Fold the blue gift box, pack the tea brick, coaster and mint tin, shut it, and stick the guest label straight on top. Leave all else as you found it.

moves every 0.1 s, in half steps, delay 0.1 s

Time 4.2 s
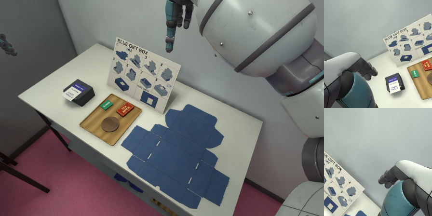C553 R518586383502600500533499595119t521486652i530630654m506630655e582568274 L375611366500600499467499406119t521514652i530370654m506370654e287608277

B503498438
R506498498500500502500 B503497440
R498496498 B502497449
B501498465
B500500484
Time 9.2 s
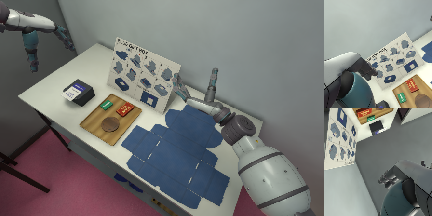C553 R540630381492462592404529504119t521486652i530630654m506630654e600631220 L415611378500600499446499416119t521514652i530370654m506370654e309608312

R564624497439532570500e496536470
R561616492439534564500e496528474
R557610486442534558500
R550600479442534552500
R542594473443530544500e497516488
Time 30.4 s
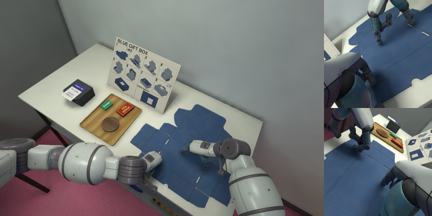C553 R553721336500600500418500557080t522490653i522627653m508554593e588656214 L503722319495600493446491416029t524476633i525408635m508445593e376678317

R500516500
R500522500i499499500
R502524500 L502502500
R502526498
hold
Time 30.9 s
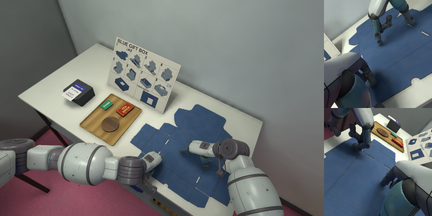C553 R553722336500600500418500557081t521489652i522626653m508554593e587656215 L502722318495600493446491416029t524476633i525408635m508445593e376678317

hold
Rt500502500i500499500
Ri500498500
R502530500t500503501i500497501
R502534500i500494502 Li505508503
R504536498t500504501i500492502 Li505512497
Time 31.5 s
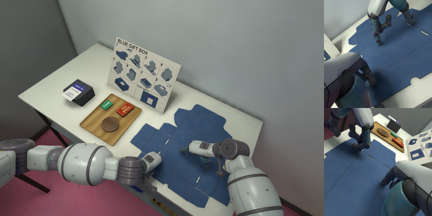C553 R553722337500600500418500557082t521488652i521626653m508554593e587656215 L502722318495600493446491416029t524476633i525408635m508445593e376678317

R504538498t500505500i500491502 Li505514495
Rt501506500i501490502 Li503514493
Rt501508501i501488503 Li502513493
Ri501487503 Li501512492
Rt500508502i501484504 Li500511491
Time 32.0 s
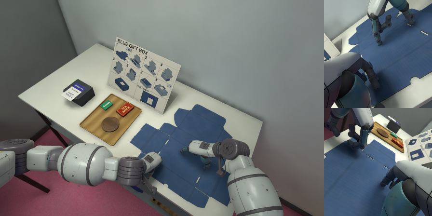C553 R553722337500600500418500557082t522487651i522626653m508554593e587656215 L502722318495600493446491416019t524476633i531428629m508445593e376678317

Ri501483504 Li499510491
Li499509490
Li499509490
Li499508489
R506540496t499510502 Li499507489
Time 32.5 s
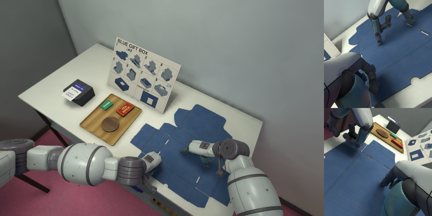C553 R552722337499600500418499557083t522486651i522623655m508554593e587657215 L502722318495600493446491416011t524476633i530444614m508445593e376678317

Li499506489
Ri500485503 Li500505489
Li500504489
L505502508i500504489
L507502511
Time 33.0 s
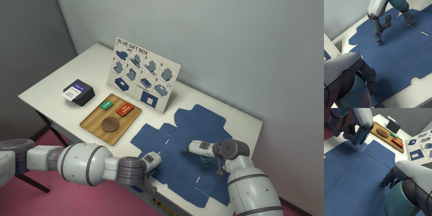C553 R552722337500600500418500557082t522487651i522624655m508554593e587656215 L502722318495600493446491416007t524476633i530453597m508445593e376678317

Li500502497
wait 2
R504542498t498509502
hold
L504504504
R506542496
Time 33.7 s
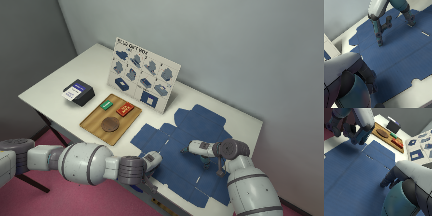C553 R552722337499600500418499557082t521486651i521623655m508554593e587657215 L503722319495600493446492416005t524476633i530456590m508445593e377678317

L506514504
Rt498510502 L508526505
Ri501486502 L508528505
L506516504
hold
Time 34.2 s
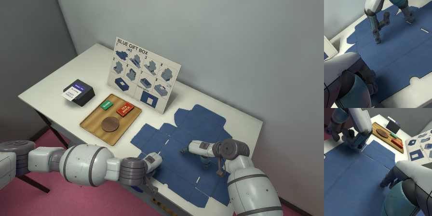C553 R552722337499600501418499557082t521486651i521623655m508554593e587657215 L503726319495600493446491416005t524476633i530456590m508445593e377679316

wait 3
L504506504
L504510504
L504514504
L504516504
L504516504
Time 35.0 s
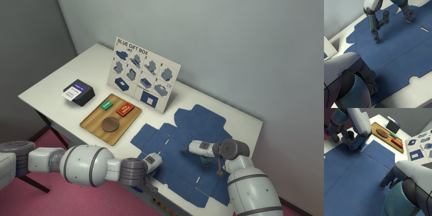C553 R552722337499600500418499557082t521486651i522624654m508554593e587657215 L503727319495600493446491416005t524476633i530456590m508445593e377679315

L504502504
hold
Lt500500501
hold
hold
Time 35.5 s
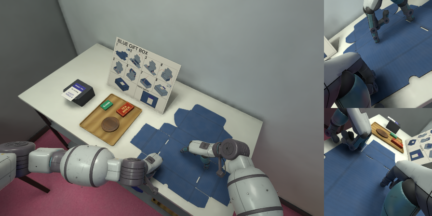C553 R552722337499600500418499557082t521486651i522624654m508554593e587657215 L504727319495600493446491416005t524476633i530456590m508445593e377680315

hold
R506544496
hold
L503504508
L507504513
L509504515
L509506515
Rt497509502 L509506515
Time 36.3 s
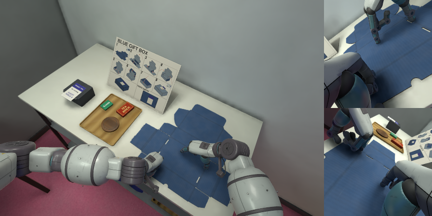C553 R552722337500600500418499557082t521486651i522624654m508554593e587657215 L504727320495600493446492416005t524476633i530456590m508445593e377679315

L509506515
L504504504
Ri501485503
hold
Rt498510502
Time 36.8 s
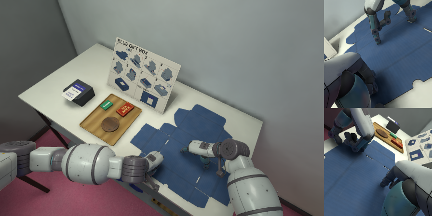C553 R552722337499600501418499557082t521486651i522623654m508554593e587657215 L505727321495600493446492416006t524477633i530456590m508445593e378679316

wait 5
L508506507498500500500
L509508511
L509508513
L511506515500498500500
R506546498 L509502513506498496500
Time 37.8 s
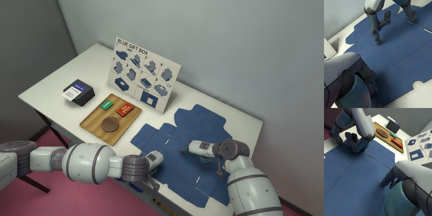C553 R552722337500600501418499557082t520486651i521624654m508554593e587657215 L505727321495600492446491416007t524478634i530456590m508445593e378679316

Rt499509502 L507496511515500491500
L506492506523500486500
L506486506527500484500
L506482504531500482500
L506480506533500480500e473504482
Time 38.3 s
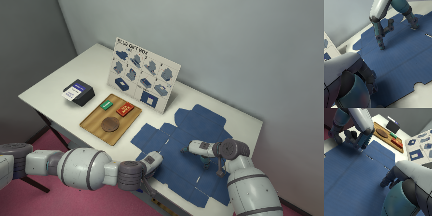C553 R552722337500600501418499557082t521486651i521623654m508554593e587657215 L505724322505599508446510416008t523479635i530456590m508445593e373681312

Ri502485503 L508478507529500482500e477502486
L509472513525500484500e487502491
Ri503485503 L517464521e500498502
L522458530e513494515
L529456542502498498500e524488524
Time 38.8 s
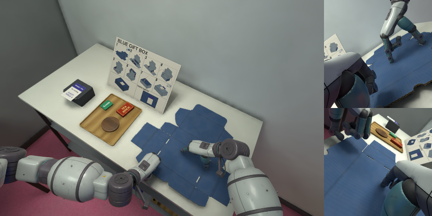C553 R552722337500600501418499558082t521486651i520623654m508554593e587657215 L506717323518595527449533420009t522480635i530456590m508445593e369681310

Ri504486503 L533468548500498500500
R502548494i505486503 L536486555494500504500
L540502563487500507500
L541518565481498511500
L541520565477498514500e553484538
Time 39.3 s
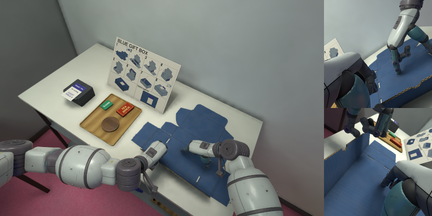C553 R553722337500600501419499558082t520486651i520623654m508554593e587657215 L513710334516596524448529419006t524477633i530456590m508445593e376678317

Ri505486503 L538524561473500516500
R503548492i505486503 L534528559473500516500
L530538550477500512500
R503546492i506486503 L525542542483500509500
L516530527492500505500
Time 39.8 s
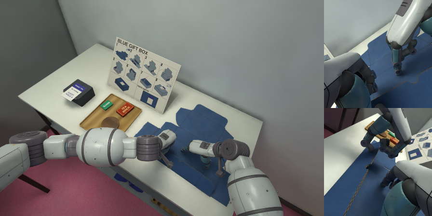C553 R553722337500600501419499558082t521486651i521623654m508554593e587657215 L521716346502600503447504416006t525477633i530456590m508445593e390674324

L509520519
Rt500509502
R502548494
hold
hold
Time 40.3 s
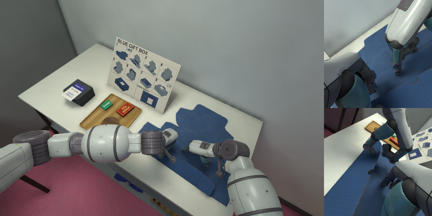C553 R553722337500600501419499559082t520486651i521623654m508554593e587657215 L522718347499600499446498416008t524479633i530456590m508445593e392674324

hold
Rt501509502i507486504
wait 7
Ri505487503
Rt501509502
L501512508506500496500
L489498489515502491500
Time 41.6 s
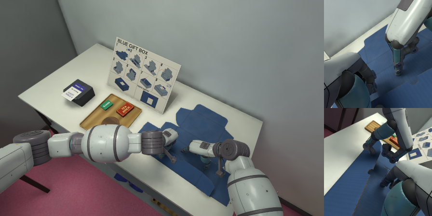C553 R553722337500600501419499559081t521487651i522623655m508554593e587657215 L522718347499600499446498416008t524479633i530456590m508445593e392674324

L476488472523506486500e439504484
L466484466525512484500e421498482
L460488471523518484500e411490486
Ri503487503 L455498479519526483500
R499546490t499509502 L452506493517530485500
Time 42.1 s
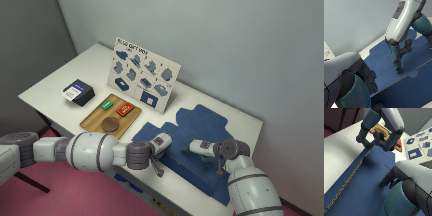C553 R553722338500600501419499558082t522487651i523623655m508554593e587656215 L516714341512598515441519421006t524477633i530456590m508445593e378674321

Rt499509502 L453506507513534487500
Rt499509502 L453508515509536489500
L454508523507536490500
L464508530505536492500
Rt498509502 L489504539502536494500e466432534
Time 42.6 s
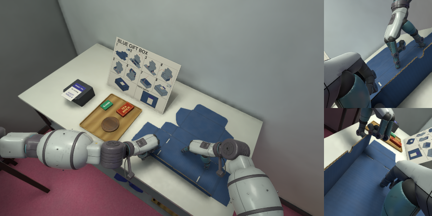C553 R553722338500600501419499558082t522487651i522623655m508554593e587657215 L504714342528594521425534444005t524476633i530456590m508445593e353662321

R501546492i503488503 L515502543500534496500e499436548
R501548492i503488502 L533502540498536498500e522438558
Ri503489502 L538502533498536500500
L542502525498538500500
L543502515498536500500
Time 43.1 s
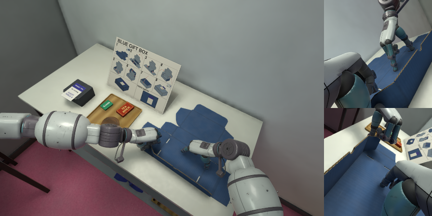C553 R553722337500600501419499558082t521486651i522623655m508554593e587657215 L507714350535593512412538470006t524477633i530456590m508445593e353647333

L537502511498532500500
Ri504487503 L534502504498528500500
Ri504486503 L532502502498524500500
L532500496498524502500
Ri503486503 L530500494498524502500
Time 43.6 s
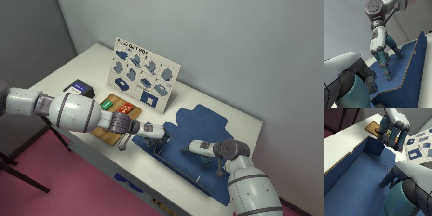C553 R553722337500600501419499558082t521486651i522623655m508554593e587657215 L515714351538592503408538495006t524477633i530456590m508445593e367628348

L531498492498524502500
L531500484498528502500
L534494474498534502500
L532492466498538502500
Ri504486503 L531494458500538502500
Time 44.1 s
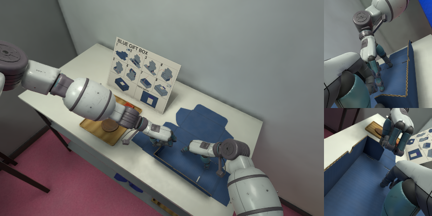C553 R553722337500600501419499558082t521486651i521623655m508554593e587657215 L522712346538592493409538517006t524477633i530456590m508445593e390602359

L526498452500540502500e596446503
L520502449498540502500e580466500
L514506449498534502500e560484498
L510512449498528502500e542498497
L506510466500518502500e524502498
